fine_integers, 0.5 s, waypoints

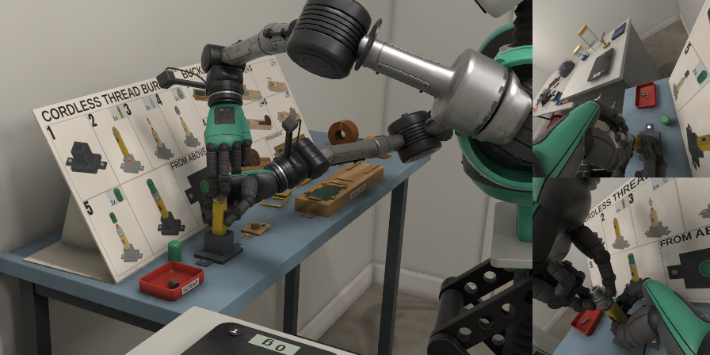R 523 132 66, 2 90 -44, 100 -3 -1, 15, tips 15 32 123, 25 62 126, 6 62 125, -10 43 56, -22 42 51. L 524 136 127, -4 -5 -100, 36 -93 3, 19, tips 15 -30 124, 23 -64 125, 6 -64 125, -10 -43 56, -22 -42 51. Camera 92 1262 530, 28 -91 -31, -95 -31 3
52332,13227,6635,-15656,-15084,-9638,1463,1497,3207,12350,2499,6188,12570,636,6151,12501,-1024,4311,5615,-2190,4187,5112,52371,13630,12682,30505,5665,-799,1916,1524,-2966,12397,2344,-6379,12507,612,-6385,12484,-1011,-4258,5573,-2174,-4189,5078

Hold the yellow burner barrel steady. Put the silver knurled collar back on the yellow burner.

52223,13249,6690,-15618,-15115,-9640,59,1702,5628,11361,2178,4597,11971,555,4860,11893,-1059,4265,5566,-2126,4104,5174,52316,13616,12267,30926,4232,-867,395,1624,-4566,11947,2245,-5579,12307,614,-5684,12271,-1016,-4251,5589,-2120,-4161,5140
